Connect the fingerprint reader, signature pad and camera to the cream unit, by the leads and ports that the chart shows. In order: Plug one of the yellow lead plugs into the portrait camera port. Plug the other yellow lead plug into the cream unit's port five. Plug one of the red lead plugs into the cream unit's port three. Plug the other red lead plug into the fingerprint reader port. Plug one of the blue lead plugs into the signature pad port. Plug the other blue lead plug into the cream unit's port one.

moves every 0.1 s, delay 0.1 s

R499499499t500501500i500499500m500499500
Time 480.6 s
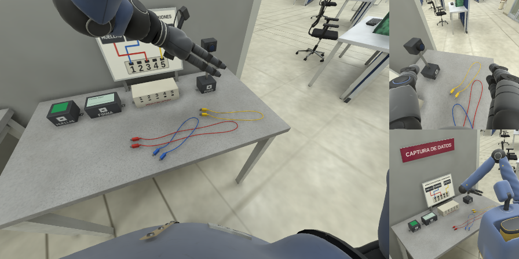C550 R506556385565553554557513419152t500408677i515590678m485590678e520436304

R499498499t500509500i500491500m500491500
R500497499t500512500i500488500m500488500
R500497498t500511499i500489499m500489499
Rt500508499i500490499m500490499
Rt500506500i500489500m500489500
Rt500506500i500488500m500488500
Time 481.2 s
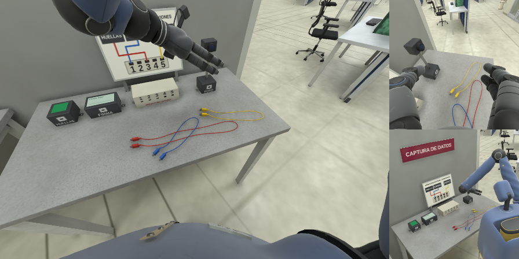C550 R506555385565553554557513419131t500422676i515575678m485575678e521436303

Rt500506500i500488500m500488500
R499499499t500507500i500488500m500488500
Rt500508500i500488500m500488500
R498498498t500509500i500488500m500488500
Rt500509500i500488500m500488500
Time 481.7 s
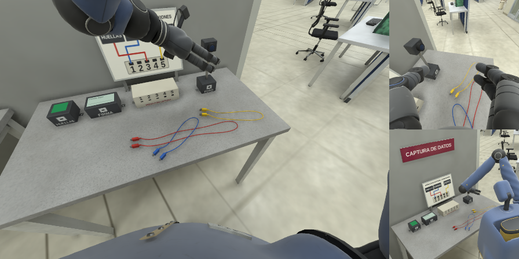C550 R506555385565553554557513419102t500432677i515557678m485557678e521436303

Rt500509500i500488500m500488500
Rt500509500i500488500m500488500
Rt500510500i500488500m500488500
Rt500510500i500488500m500488500
R499498499t500512500i500488500m500488500
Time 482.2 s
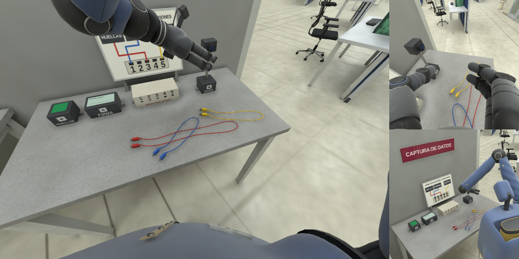C550 R506555385565553554557513419070t500447677i515539678m485539678e520436303

R499494499t500512500i500488500m500488500e500497502
R499489499t500512500i500490500m500490500e500491502
R500483498t500512500i500495500m500495500e499485502
R500478498t500512500i500497500m500497500e500481502
R499473499t500512500i500498500m500498500e501478500
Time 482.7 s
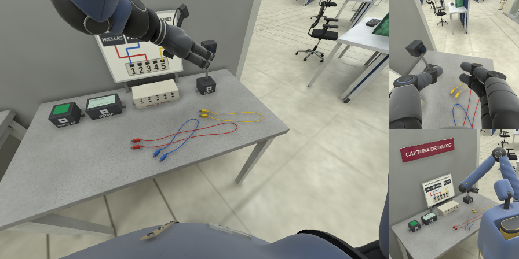C550 R506555384566553554557513419036t500465677i515523678m485523678e520436303

R499473499t500504499i500495499m500495499e501478500
R499475499t500511496i500489497m500489497e501479501
R499477499t500502500i500499500m500499500e500480502
R499477499t500507498i500497499m500497499e500480502
R499479499t500511497i500495498m500495498e499481503
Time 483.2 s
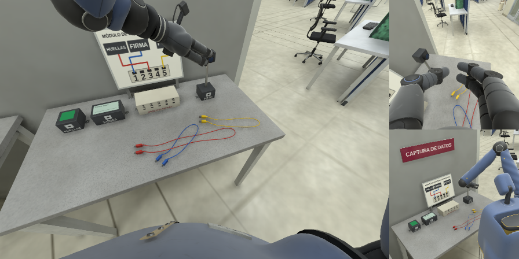C550 R506553385565553554557513419014t500479675i515516677m485516677e521435302

R499479499t500498501i500504501m500504501e499481503
R499478498i500506502m500506502e499480502
R499477498e500480502
R499478499t500497501e500480502
R499478499e500481502
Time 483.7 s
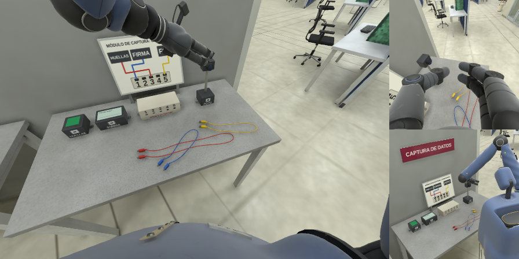C550 R506553384565553554557513419020t500478676i515520678m485520678e521435302

R499479499e500481502
R500479499e500481502
R500478499e500481502
R499478498e500481503
R499480498e499481503
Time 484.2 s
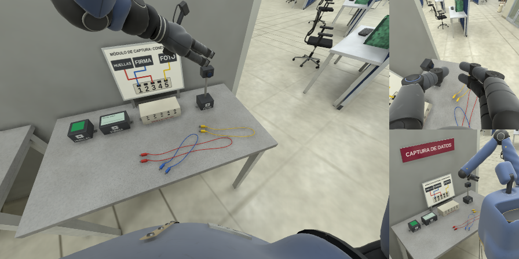C550 R506553385565553554557513419021t500477676i515521678m485521678e521435302

R499483499e497482505
R499488499e497487505
R499493499e499494504
hold
R499498498
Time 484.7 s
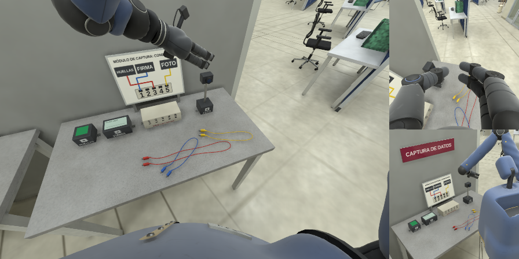C550 R506555385565553554557513419021t500477676i515521678m485521678e520436303

hold
hold
hold
B497502505
B490505516
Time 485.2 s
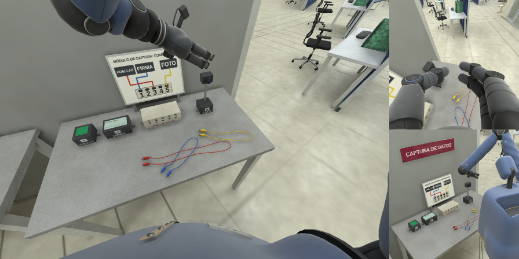C550 R506555384565553554557513419021t500477676i515521678m485521678e520436303

B482509530
B474514543
B467517555
B460519564
B456521570
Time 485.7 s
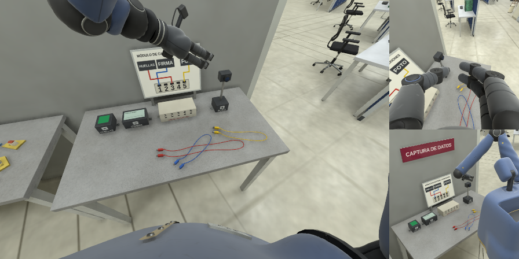C550 R505555383565553554557513419022t500477676i515521678m485521678e519436301

B454523575
B453523577
B453522575
B456521571
B461519564
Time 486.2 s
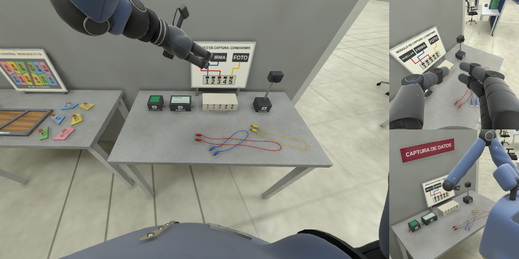C550 R506555384566553554557513419022t500477676i515521678m485521678e521436302

B466517555
B473514544
B481510531
B489506517
hold
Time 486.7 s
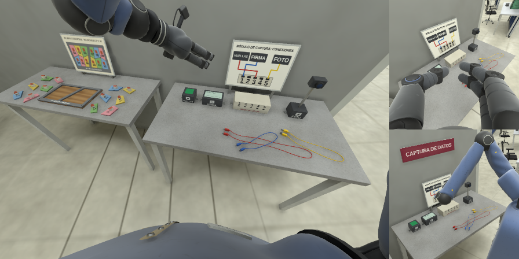C550 R506555385566552554557513419022t500477676i515521678m485521678e521436304

hold
hold
hold
hold
hold
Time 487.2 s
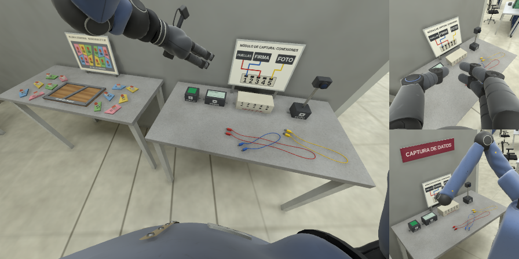C550 R506555384565553554557513419022t500477676i515521678m485521678e520436303

hold
hold
R499500501498501503500e504499500
R499501502496502506500e509496498
R503505503493504510500e518495500
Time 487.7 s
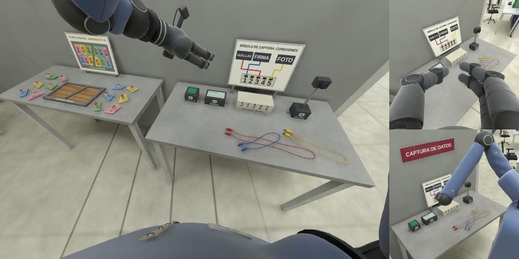C550 R506555385565554553556513418022t500477676i515521678m485521678e521436302

R508510504491505512500e532498510
R513513507490506514500e547502521
R516516508489506515500e555506526
R519516509489506515500e558509525
R520517508489506515500e559512524
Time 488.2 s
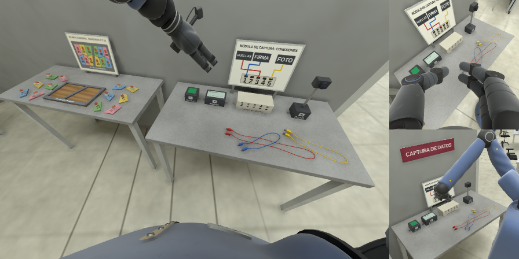C550 R510562388555575537545511411022t500477676i515521678m485521678e539435308

R521517507490506515500
R522518508490507515500
R524519509490507515500
R525519510490506515500e565529524
R527520510490506515500e567533522
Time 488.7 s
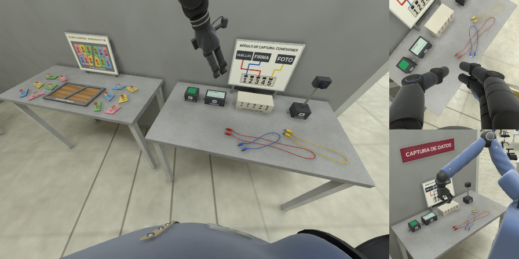C550 R522572392535592515532503405022t500477676i515521678m485521678e570443320

R529521510490507515500e563533517
R531522510491507515500e560533512
R531522510492507515500e558535509
R534523510492508515500e558537506
R537524511492508515500
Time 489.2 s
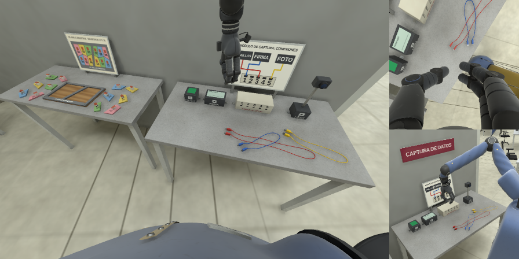C550 R537585398509599495521494402022t500477676i515521678m485521678e602460327

R539525511492508515500
R541527511492508515500e557550502
R543528511493509515500e561562501
R545529510494509515500e559567498
R546529508494509514500e551563494
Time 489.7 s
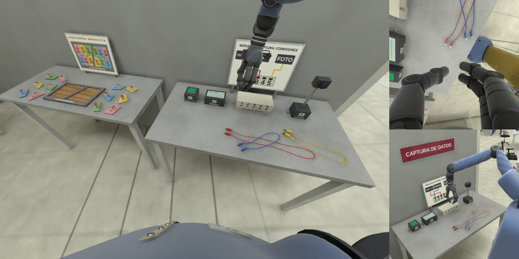C550 R558599404480596482509483402022t500477676i515521678m485521678e632484327

R545528507495509513500
R544527506496509512500
R544527505496509511500
R546529504496509510500e526540490
R546529503497508510500e525544490
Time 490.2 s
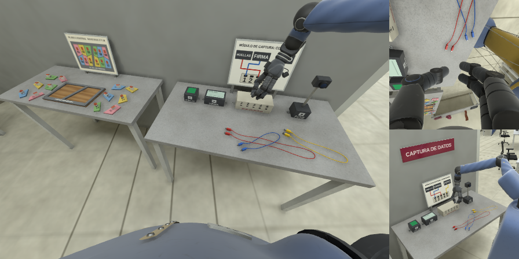C550 R582614408454586478498474403022t500477676i515521678m485521678e654509322

R546529501498508510500e522540489
R546528500498509509500e517531489
R546527499498509508500
R545527497499509507500
R545527496499509507500
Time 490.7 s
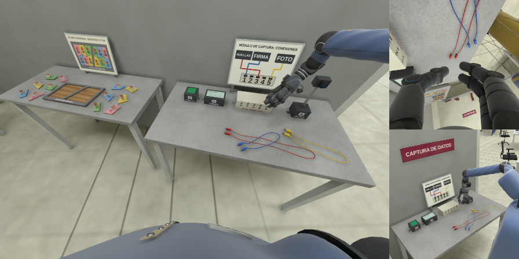C550 R604628410438576482489468406022t500477676i515521678m485521678e665527315

R546528494499509506500
R545528493499509506500
R545528491500509506500
R544527490500508505500
R545527488500508504500
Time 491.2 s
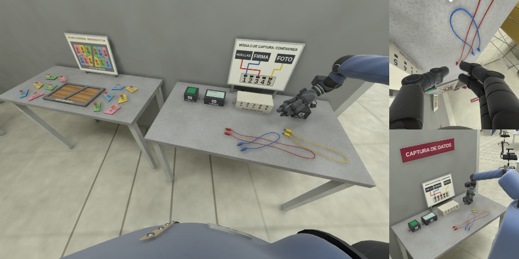C550 R631645407425566492478464410022t500477676i515521678m485521678e672541308

R543527487500509504500
R543527485500509503500
R541527483500509503500
R536525482501508502500
R526521484501507501500
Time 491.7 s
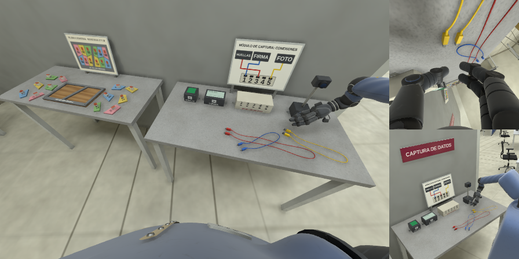C550 R655661401420560503467461414022t500477676i515521678m485521678e676553301

R515513488501505501500
R505506493
R500500497500501500500
hold
hold
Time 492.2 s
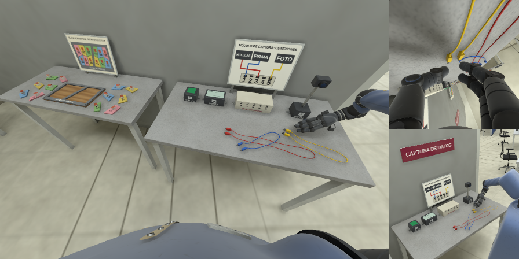C550 R663668397419558509462461416022t500477676i515521678m485521678e679558296

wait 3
R498498499
hold
hold
R498498499
hold
R497500499
R492506500
R487513502500501499500
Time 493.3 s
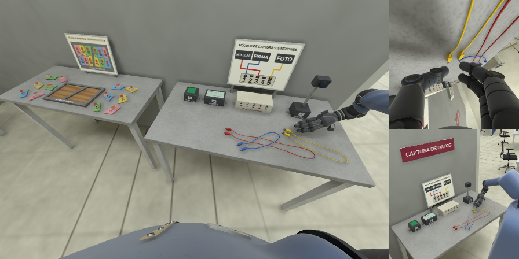C550 R663668397419559509462461417022t500477676i515521678m485521678e679558295

R486518503
R488519503t500503500i500496500m500496500
R492514502t500504500i500495500m500495500
R496507499t500504500i500495500m500495500
R499502498t500504500i500495500m500495500
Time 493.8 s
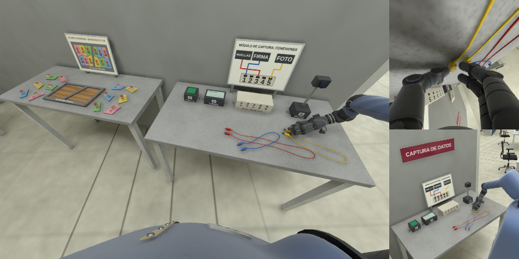C550 R657677399420559510461461417017t500479676i515518678m485518678e678564297

R499502498t500503501i500495500m500495500
R499502498t500498501i500499500m500495500
R498503498m500495500
Rm500495500
Rt500500501i500496499m500499500
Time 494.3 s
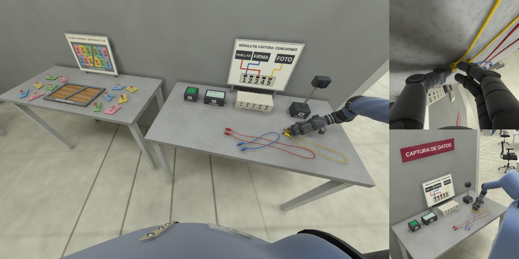C550 R658678399420559511461461417007t500484675i515516679m485511678e678565297

Rt500502500i500493498m500498499
R499501497t500505499i500491497m500497498
R498500497
R498499497t500505499i500491497m500497499
Ri500490497m500498499
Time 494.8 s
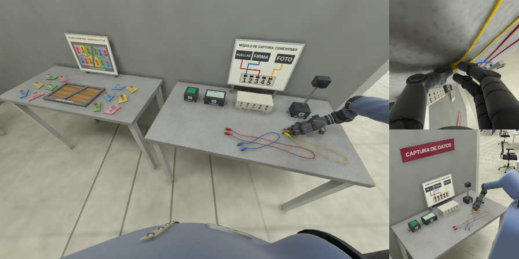C550 R658678399420559511460461417003t500486675i515516679m485507677e678565297

R499497497
R499492497t500505498m500499499
R499486498
R498482499t500504499i500493498m500501501
R498483499t500501499i500495498m500503501
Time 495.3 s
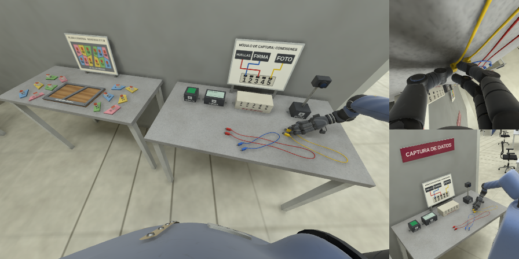C550 R658675399420559510460461417002t500486676i515515679m485505676e679564295

R498489499
Rt500502499m500502501
R499498499i500496499
hold
hold
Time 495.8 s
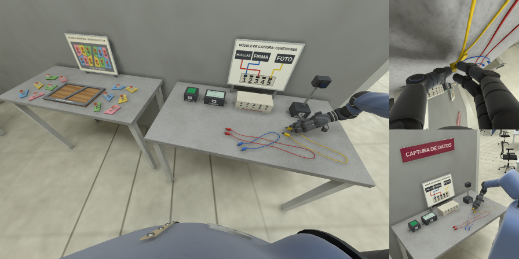C550 R657671399420559510460461417005t500484676i515514678m485508677e679561294

hold
hold
R498498499
R497499500 B499499500
R497499500 B499498500
R497498500 B499497500
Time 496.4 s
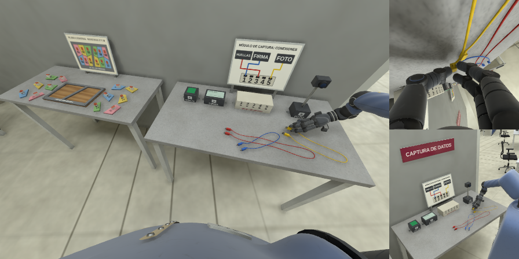C550 R657671399420559510460461417005t500484676i515514679m485508677e680561294

R496498500 B498497500
R494498501 B498496500
R494498500 B498496500
R494498501 B498495500
R493499501 B497494500
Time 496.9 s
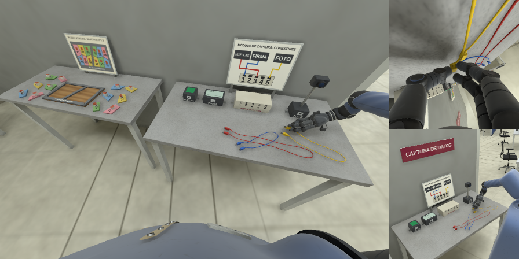C550 R655671400420559510460461417005t500484676i515514679m485508677e679562295

R492499502 B497494500
R492498502 B497493500
R491497503 B497493500
R491498503 B496492500
R490499503 B496491500
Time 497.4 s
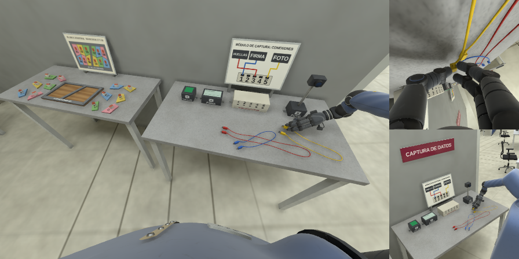C550 R651671402420559510461461417005t500484676i515514679m485508677e679562295

R490498503 B496491500
R490498504 B496491500
R488498504 B495490500
R487498504 B495489500
R488498504 B495489500
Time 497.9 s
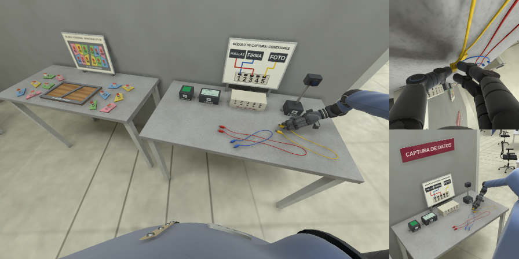C550 R647671404420559510461461417005t500484676i515514679m485508677e678563296

R488498505 B495489500
R487498506 B494488500
R487498505 B494487500
R487498505 B494487500
R486498505 B494487500
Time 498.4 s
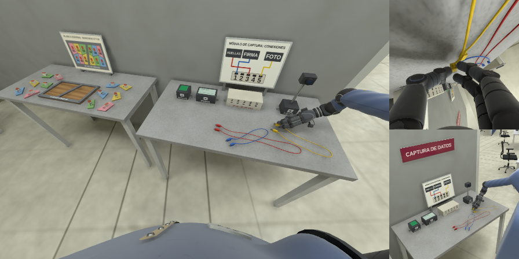C550 R640671408420559510461461417005t500484676i515514679m485508677e677565297

R485498506 B494487500
R486499506 B493486500
R485499506 B493486500
R485498506t500504499i500497499 B493485500
R484498506 B493485500
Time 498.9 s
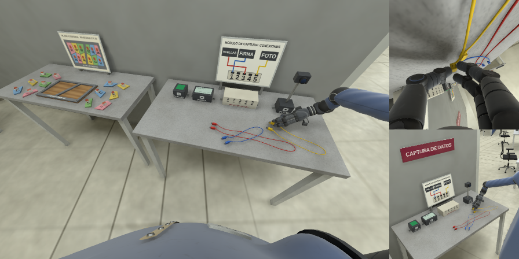C550 R633671411420559510460461417005t500484676i515514679m485508677e676566299

R484498507 B493485500
R483498507 B493485500
R483498507 B493484500
R484498506 B493484500
R485498507 B493484500
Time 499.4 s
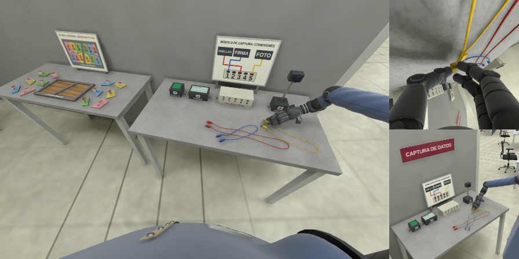C550 R625671416420559510461461417004t500485676i515515679m485508677e674568302

R484498507 B493484500
R482498507e493502511 B492484500
R482499507 B492484500
R483498507 B492484500
R484498507 B493484500
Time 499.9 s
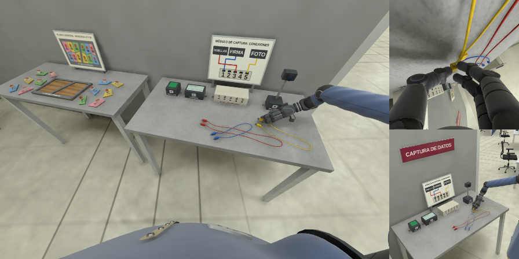C550 R617672420420559510461461417004t500485676i515515679m485508677e672569305

R483498507 B493484500
R483499508 B492484500
R483498507 B492483500
R483497507 B493483500
R484498507 B493484500
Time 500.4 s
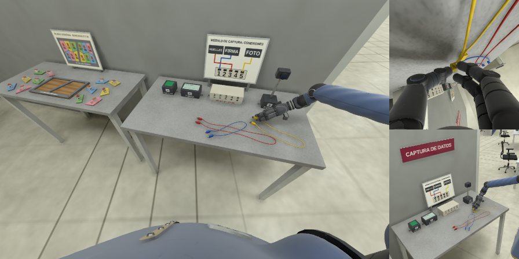C550 R608671424420559510461461417004t500485676i515515679m485508677e670570309

R483499507 B492484500
R483498507 B492484500
R484498507 B493485500
R485498507 B493485500
R484499507 B493485500
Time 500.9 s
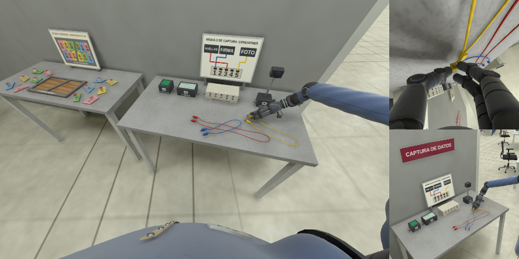C550 R600672429420559510461461417004t500485676i515515679m485508677e667572313

R484498506 B493485500
R485498506 B493485500
R485498506 B493485500
R485498506 B494486500
R485498506 B494487500
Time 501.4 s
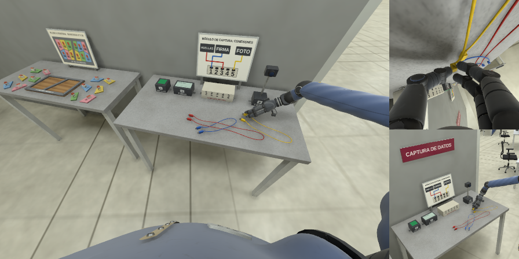C550 R592672433420559510461461417004t500485676i515515679m485508677e664574316

R485498506 B494487500
R486498506 B494487500
R488498505 B494487500
R488498505 B494487500
R487498505 B494488500
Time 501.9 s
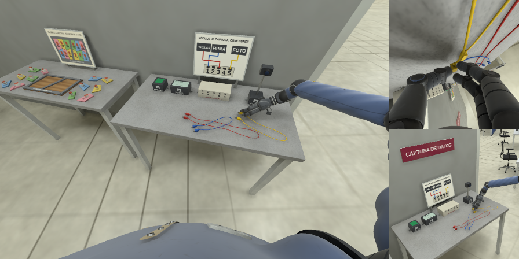C550 R586672436420559510461461417004t500485676i515515679m485508677e661575320

R487498505 B495489500
R488499504 B495489500
R489498504 B495489500
R490498504 B495490500
R490498504 B496491500
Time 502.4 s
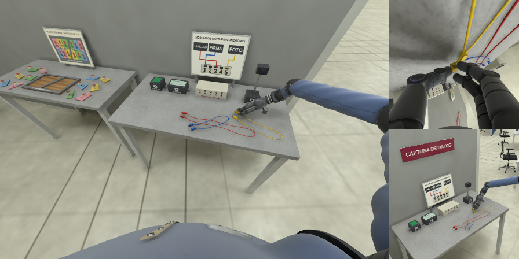C550 R581672439420559510460461417004t500485676i515515679m485508677e659576322

R489498503 B496491500
R490498503 B496492500
R492498502 B496492500
R493499502 B497493500
R493499502 B497494500
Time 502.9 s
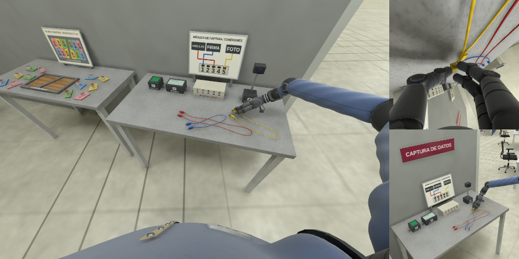C550 R576671442420559510461461417004t500485676i515515679m485508677e656577325

R493499502 B497494500
R493498502 B497494500
R494498501 B498495500
R495498501 B498496500
R496499501 B498497500
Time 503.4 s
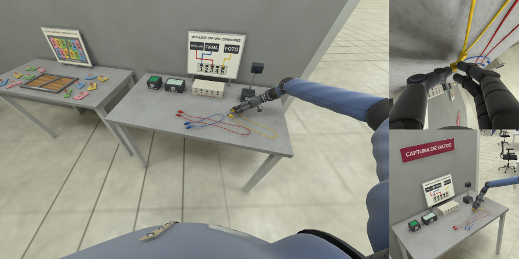C550 R573671443420559510461461417004t500485676i515515679m485508677e654578327

R496499500 B499497500
R497498500
B499498500
hold
R499498498
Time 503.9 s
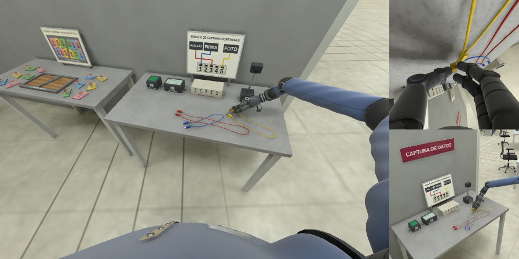C550 R572672444420559510460461417004t500485676i515515679m485508677e654578327

hold
hold
hold
hold
R499496498503502500500t500505498i500495499m500499500
R499494498506505500500t500507497i500494498m500497499
